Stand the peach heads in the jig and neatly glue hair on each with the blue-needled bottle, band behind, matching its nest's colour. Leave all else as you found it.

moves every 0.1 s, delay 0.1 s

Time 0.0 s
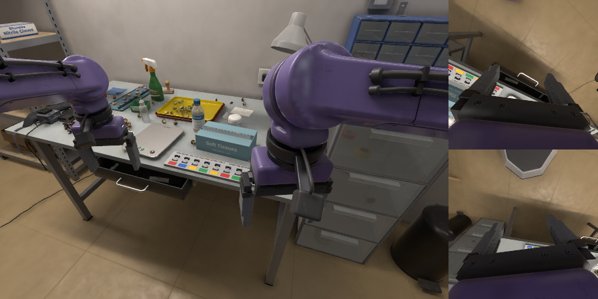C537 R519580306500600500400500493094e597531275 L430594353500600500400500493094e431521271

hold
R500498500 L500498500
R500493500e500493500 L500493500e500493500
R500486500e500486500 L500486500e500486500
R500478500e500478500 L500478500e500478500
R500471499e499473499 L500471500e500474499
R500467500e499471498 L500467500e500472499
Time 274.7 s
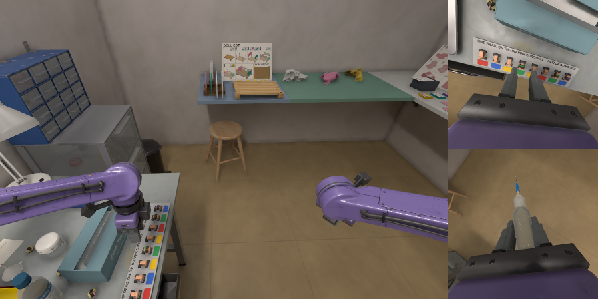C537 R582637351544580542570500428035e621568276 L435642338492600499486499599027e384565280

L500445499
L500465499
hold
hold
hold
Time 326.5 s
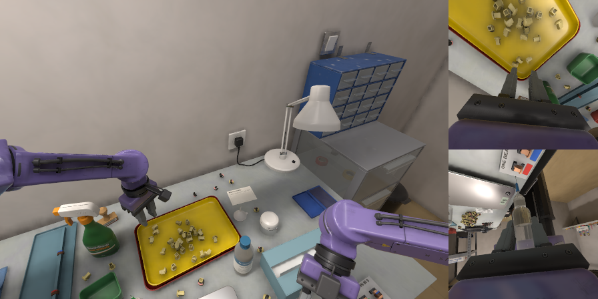C537 R536634277462567437586500448035e625573269 L440645350500600500442500418027e407545287

R503506496 L532501476499569499500e490510501
L531502478499569499500e491512502
L532501478500569500500e493513504
L532501477500569500500e494514505
L533500476500569500500e497513506
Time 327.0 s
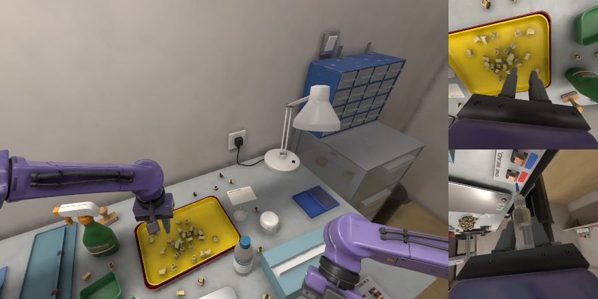C537 R538638275462568437586500448035e627576266 L453646341500600500400500498027e403549288

L532501476500569500500e498514507
L532501477500568500500e500515508
L532501477500568500500e501515508
L532501476499569500500e503516509
L532501476499569500500e505516510
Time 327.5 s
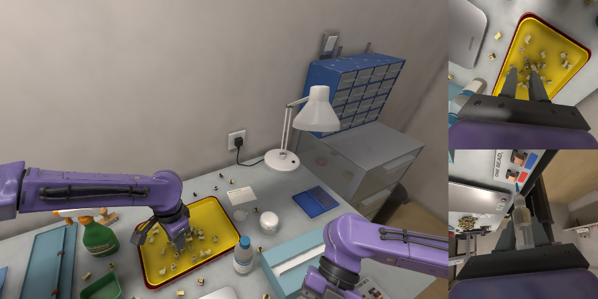C537 R538638275462568437586500448035e627576266 L466646332500600500439500579027e402555290

L532501476499569500500e506516510
L532501477500569499500e509517511
L532501477500569499500e511517511
L532501477500569499500e513519512
L532501476500569500500e514518512
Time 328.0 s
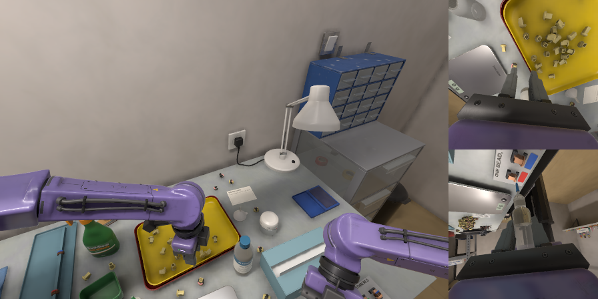C537 R538638275462568437586500448035e627576266 L478647323500600500527500596027e405561295

L533501476500569500500e515518512
L533501476500569500500e518519512
L532501477500569500500e520521512
L532505477500568500500e522524512
L531510477499567499500e522525511
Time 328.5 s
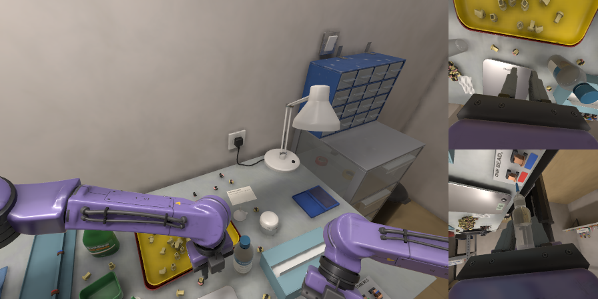C537 R538638275462568437586500448035e626576266 L491647313500600500594500535027e412568299

L527514480499557499500e519524509
L521515485500545499500e517523507
L512512491500527500500
L506507495500514500500
hold
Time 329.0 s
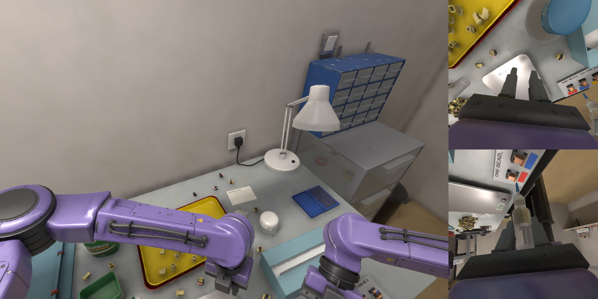C537 R538638275462568437586500448035e626576266 L501652306500600500593500463027e419578303

hold
hold
hold
R491503494
R484506490
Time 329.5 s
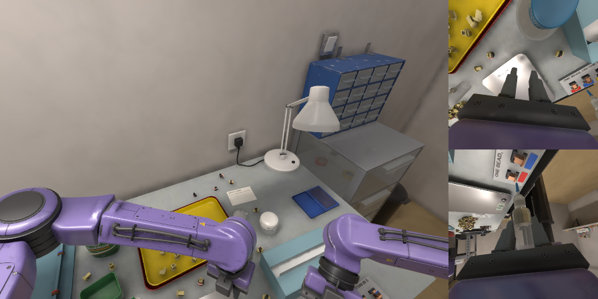C537 R538638275462568437586500448035e626576267 L501653306500600500591500459027e420579303

R484506490
hold
hold
R499500499
hold
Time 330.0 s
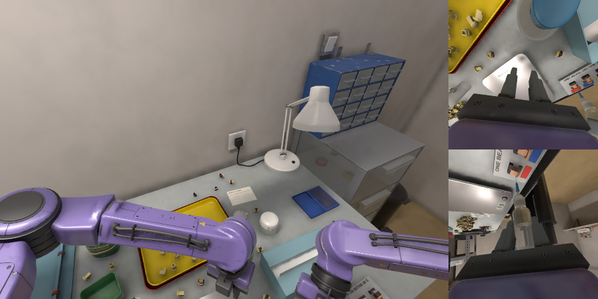C537 R534640273462568437586500448035e625574270 L501653306500600500591500459027e420579303

hold
R500500500500499500507
hold
hold
hold
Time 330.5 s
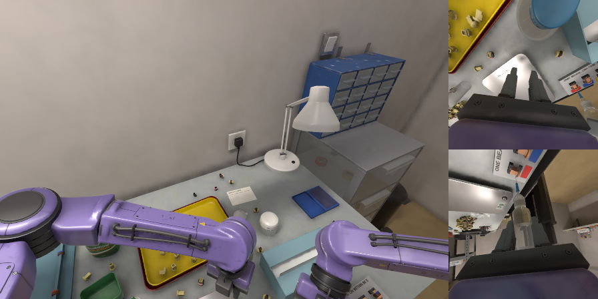C537 R534640272463568437586500449034e625574271 L501653306500600500591500459027e420579303

hold
hold
hold
hold
hold
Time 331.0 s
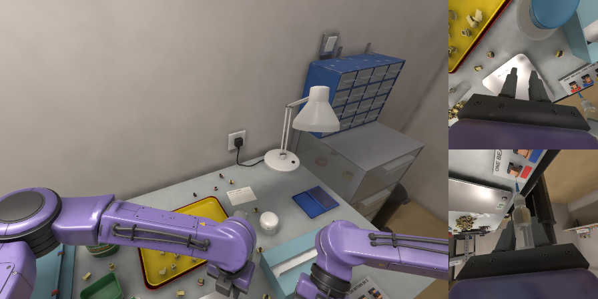C537 R534640273463568437586500449034e624574271 L501653306500600500591500459027e420579303

hold
hold
hold
hold
hold
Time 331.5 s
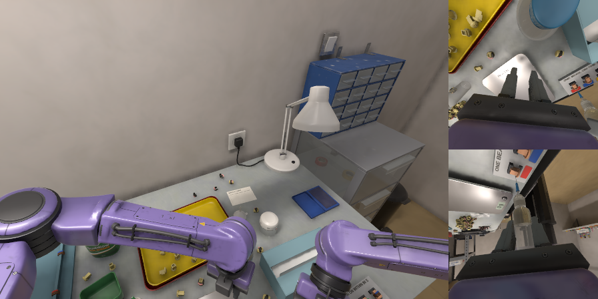C537 R534640273463568437586500449034e624574271 L501653306500600500591500459027e420579303

hold
hold
hold
hold
hold
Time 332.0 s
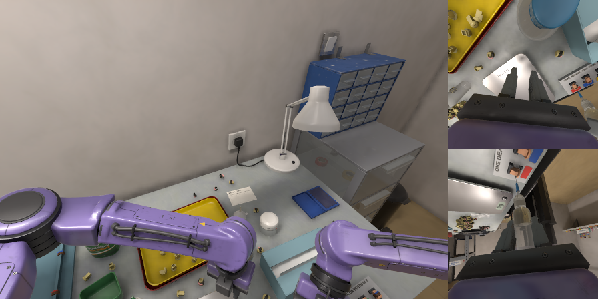C537 R534640273463568437586500449034e624574271 L501653306500600500591500459027e420579303

hold
hold
hold
hold
hold
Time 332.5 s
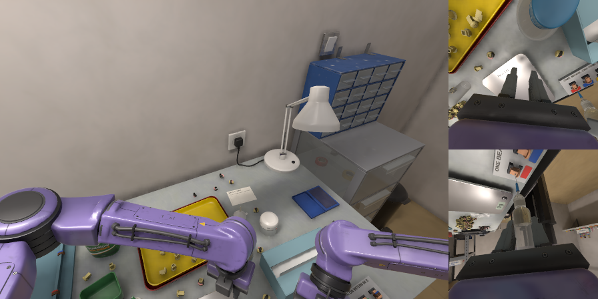C537 R534640273463568437586500449034e624574271 L501653306500600500591500459027e420579303

R508499504501500499509
R517499509
R525499513
R527499513
R521499510
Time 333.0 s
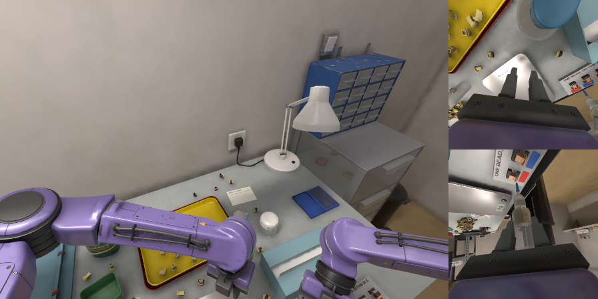C537 R538640275463569438586500449034e626576267 L501653306500600500591500459027e420579303

hold
hold
hold
R500500500501500500500
hold
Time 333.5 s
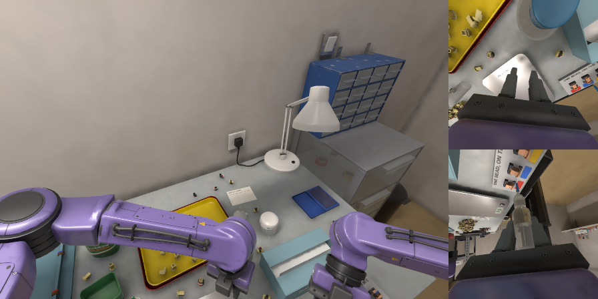C537 R543640277463569438586500449035e628578263 L501653306500600500591500459027e420579303

hold
hold
R499499500500500500507
hold
hold
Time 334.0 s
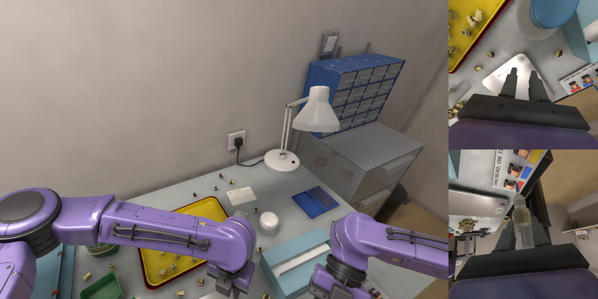C537 R543640277463569438586500449034e628578263 L501653306500600500591500459027e420579303

R500500500
hold
hold
hold
hold
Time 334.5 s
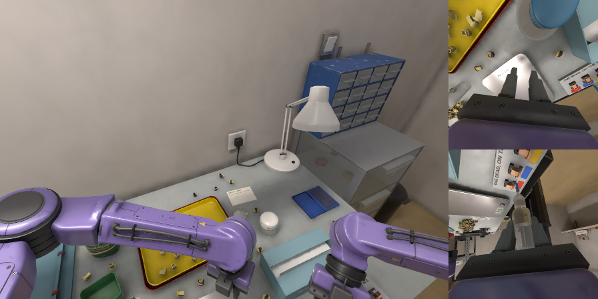C537 R543640277463569438586500449034e628578263 L501653306500600500591500459027e420579303

hold
hold
hold
hold
hold
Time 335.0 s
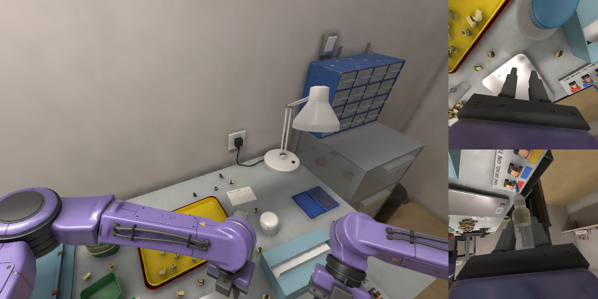C537 R543640277463569438586500449034e628578263 L501653306500600500591500459027e420579303

hold
hold
hold
hold
hold
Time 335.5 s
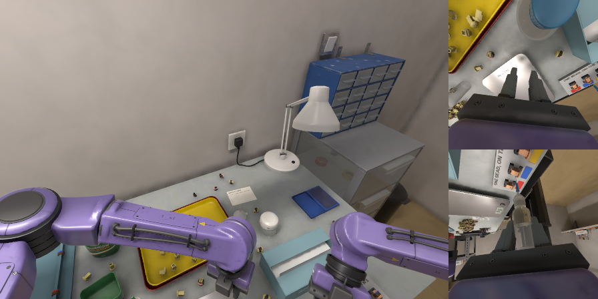C537 R543640277463569438586500449034e628578263 L501653306500600500591500459027e420579303

hold
hold
R509500504500500500509
R518500509
R526501513499500500500
